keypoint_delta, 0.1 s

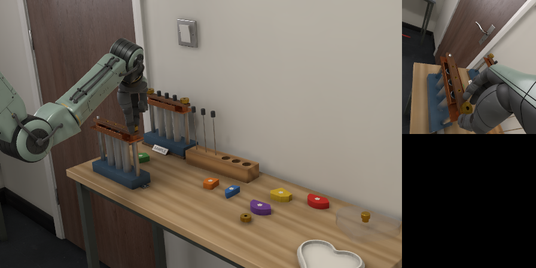R -230 556 1546, 1 100 0, -4 0 100, 32, tips 19 30 149, 31 82 150, 8 82 150, -14 48 79. Base. Camera 749, -2 36 93, 100 5 0

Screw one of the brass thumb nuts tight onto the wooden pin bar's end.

R502499500513500508483500493t501499500i500500500m500500500r500500499 B500500500
